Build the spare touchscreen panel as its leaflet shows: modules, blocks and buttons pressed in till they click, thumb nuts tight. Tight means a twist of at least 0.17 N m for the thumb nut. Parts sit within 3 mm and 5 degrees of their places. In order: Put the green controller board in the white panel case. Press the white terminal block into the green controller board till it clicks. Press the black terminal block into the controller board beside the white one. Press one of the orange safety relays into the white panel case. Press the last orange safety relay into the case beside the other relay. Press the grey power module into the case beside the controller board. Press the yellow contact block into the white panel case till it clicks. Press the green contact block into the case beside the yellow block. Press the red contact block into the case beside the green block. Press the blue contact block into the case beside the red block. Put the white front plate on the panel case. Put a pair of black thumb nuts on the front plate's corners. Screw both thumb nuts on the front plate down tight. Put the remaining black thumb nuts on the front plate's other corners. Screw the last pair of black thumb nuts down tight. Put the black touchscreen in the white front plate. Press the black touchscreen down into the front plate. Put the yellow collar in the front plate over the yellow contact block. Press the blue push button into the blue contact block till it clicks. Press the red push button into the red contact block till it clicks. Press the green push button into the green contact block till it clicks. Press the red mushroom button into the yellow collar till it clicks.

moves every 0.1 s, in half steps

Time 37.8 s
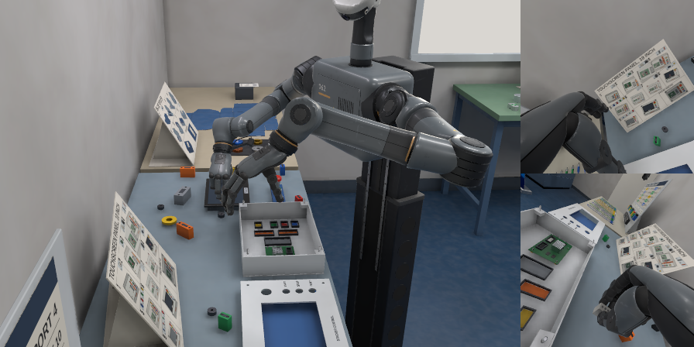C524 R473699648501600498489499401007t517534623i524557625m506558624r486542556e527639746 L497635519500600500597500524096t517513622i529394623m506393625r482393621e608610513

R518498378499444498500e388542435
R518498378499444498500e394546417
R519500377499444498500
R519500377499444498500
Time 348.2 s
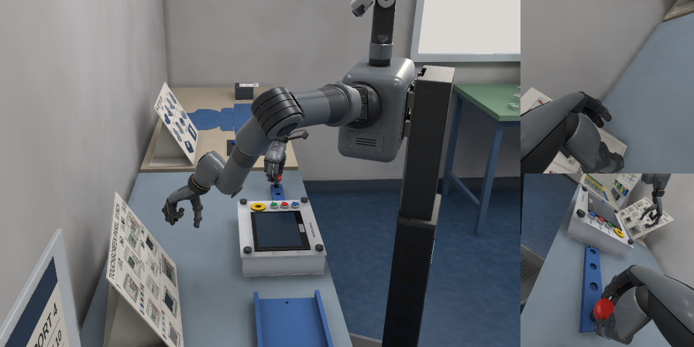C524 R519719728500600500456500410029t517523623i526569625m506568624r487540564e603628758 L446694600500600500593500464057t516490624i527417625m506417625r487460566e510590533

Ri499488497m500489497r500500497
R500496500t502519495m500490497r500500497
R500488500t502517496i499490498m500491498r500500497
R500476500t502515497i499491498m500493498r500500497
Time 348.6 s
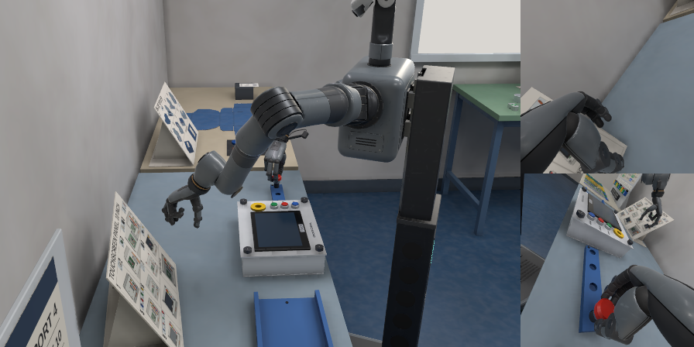C524 R519718728500600500456500410030t517522623i526569625m506568625r487540561e603627759 L446694600500600500593500464057t516490624i527417625m506417625r487460566e510590533

R500462500t501514497i499492498
R502464499t501512498m500494498r500501498
R502480499t501511498i499493499m500495498r500501498
R500496500500500500500t501510498i500494499
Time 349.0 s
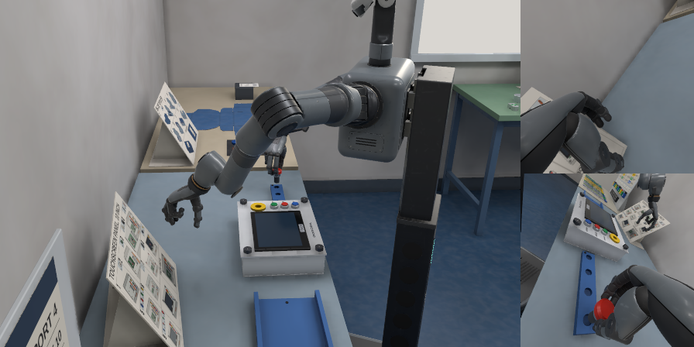C524 R519711728500600500456500410030t516522624i526569625m506568625r487541558e605623760 L446694600500600500593500464057t516490624i527417625m506417625r487460566e510590533

Rr500501499
Rt501509499m500496499
Ri500495499r500501499
R500498494
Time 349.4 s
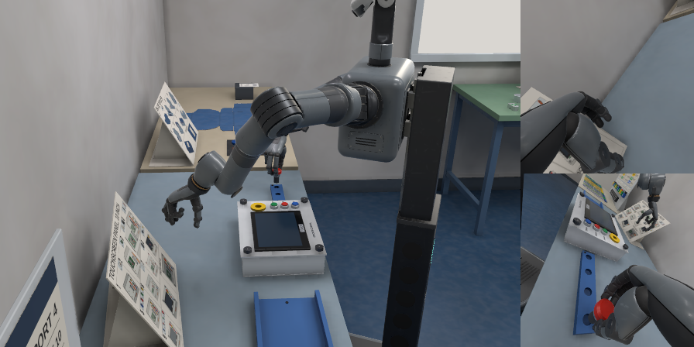C524 R518711728500600500456500410031t516521624i526569625m506568625r487542557e605623759 L446694600500600500593500464057t516490624i527417625m506417625r487460566e510590533

R495492475t501509498
R489486452500502500500t501508498m500497499
R480480423500514500500i500496499
R475474401500528500500
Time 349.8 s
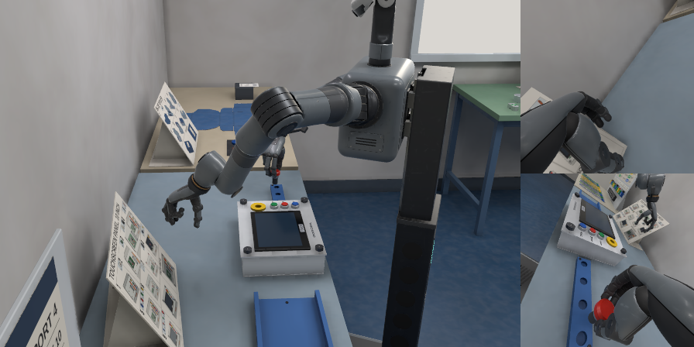C524 R516709718500600500452500412031t516521623i526569625m506569625r486542556e603624759 L446694600500600500593500464057t516490624i527417625m506417625r487460566e510590533

R473472390500538500500t501511498i500494499m500495499
R473470387500542500500t502513497i500493498m500494498
R473470387498544501500t502514497
R473470390498546501500
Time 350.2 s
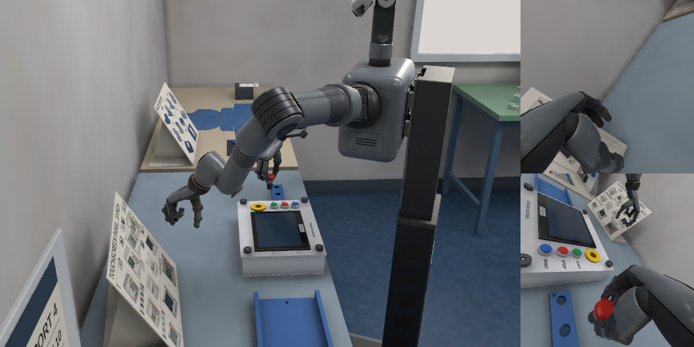C524 R510702693501600500428501431030t517522623i526569625m506568625r486542556e600634756 L446694600500600500593500464057t516490624i527417625m506417625r487460566e510590533

R473470390498546501500
R471470388500544503500t501514497i499492498m500494498
R471474388501542502500t501515497
R473480393500536500500
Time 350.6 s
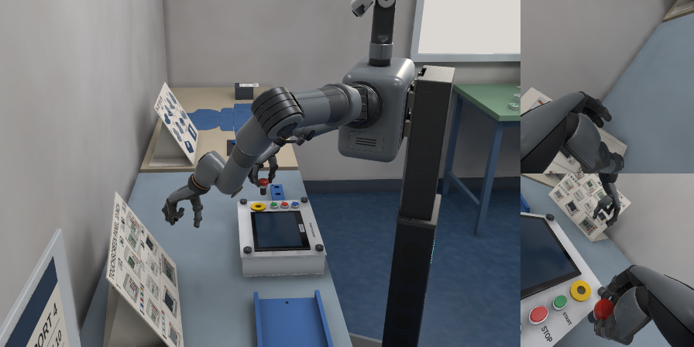C524 R504696669501600499409500459030t517522623i526569624m506568625r486542556e591657741 L446694600500600500593500464057t516490624i527417625m506417625r487460566e510590533

R479496419500520500500
R488514448
R495514475
R500506494 L500498503
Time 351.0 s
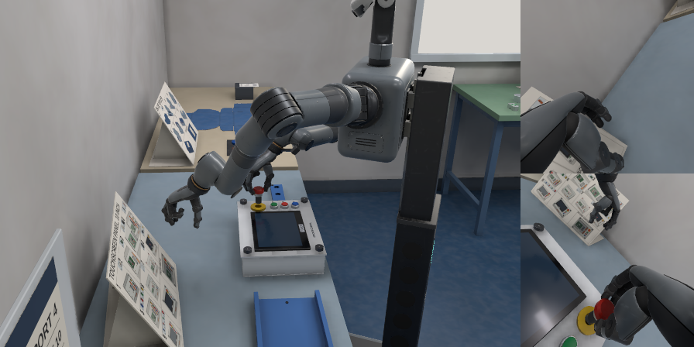C524 R500696656501600500405501467030t516522623i526569624m506568625r486542556e583664730 L446694600500600500593500464057t516490624i527417625m506417625r487460566e510590533

hold
hold
R500506503500500503500t502514498 L500500500
R500512503 L502500499
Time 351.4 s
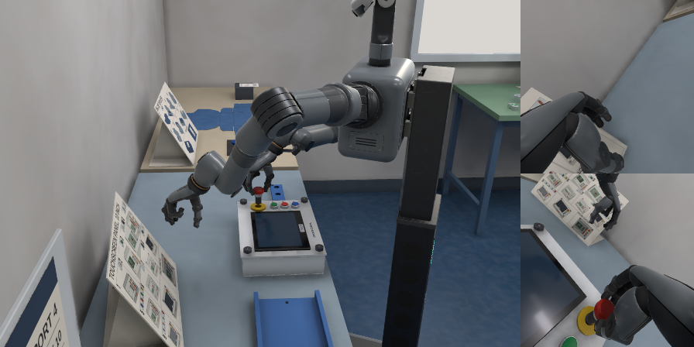C524 R500697656500600499405500467030t517522623i526569624m506568625r486542556e584664730 L446694600500600500593500464057t516490624i527417625m506417625r487460566e509590533

R501514502501500502500
R500510500t501513497i500493499 L500500500
R500510500t501511497i500494499m500495498
R500510500t501510498
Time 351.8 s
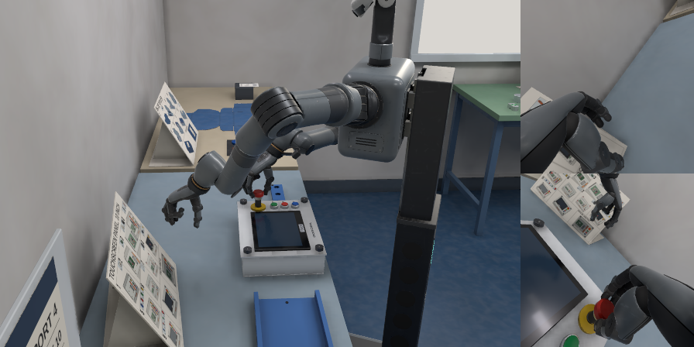C524 R500700656499600500405499467030t517522623i526569625m506568625r486542556e585664730 L446694600500600500593500464057t516490624i527417625m506417625r487460566e509590533

R500506500m500496499
Rt501512498m500495499
Rt501513498
hold
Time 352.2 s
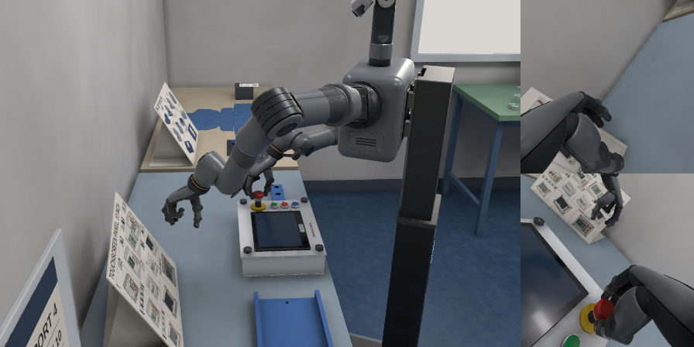C524 R500700656499600500405499467030t517522623i526569625m506569625r486542556e585665730 L446694600500600500593500464057t516490624i527417625m506417625r487460566e509590533

R500504500t501515497i499492499m500493498r500500501
R500518500t502524493i499487497m500488496
R500532500t503528491i499485496m500486495
R501528502t503529491i499484495m500485494
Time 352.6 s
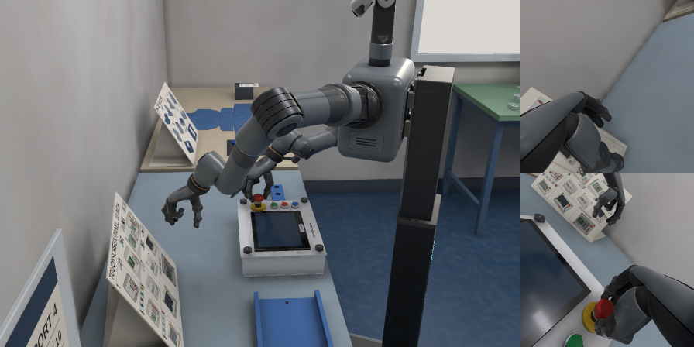C524 R500704656499600500406499467029t516523623i526569625m506568625r486543557e586665729 L446694600500600500593500464057t516490624i527417625m506417625r487460566e509590533

R500518500t503527492m500486495
R500514500t503526492i499485496r500500499
R501516502t503525493i499486497m500488496
R500520503t503523494i499487497m500489496
